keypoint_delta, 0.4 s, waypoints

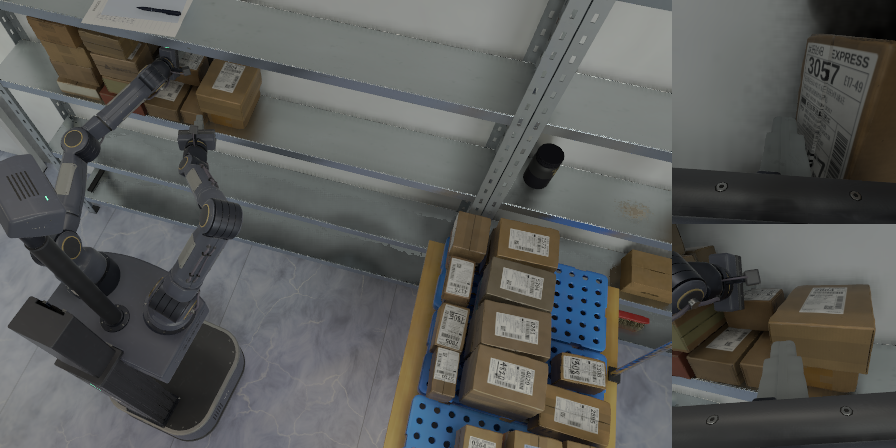R -410 1359 1134, -7 16 98, 100 3 7, 0. L -519 1390 1475, 25 32 91, -8 95 -31, 0. Base. Camera 2583, 2 87 49, 100 -2 0

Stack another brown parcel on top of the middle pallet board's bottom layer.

R500500500495500500504500500 L499500504501502500502494503 B500500500
